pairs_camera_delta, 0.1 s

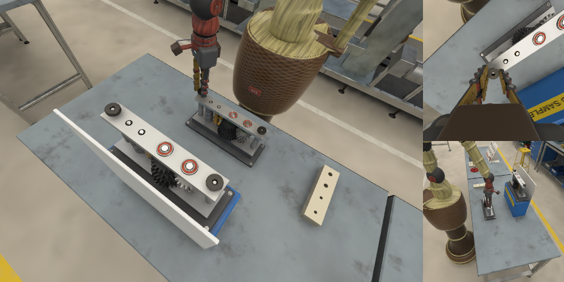R -34 -186 672, -8 51 86, 36 82 -45, 27. Base. Camera 675, 8 -51 -86

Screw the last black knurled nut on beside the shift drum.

position x=+0 y=+2 z=+3 rotation rx=+0.1 ry=-0.1 rz=+0.1 grip=-27 | base forward=+0 left=+0 turn_left=+0.0
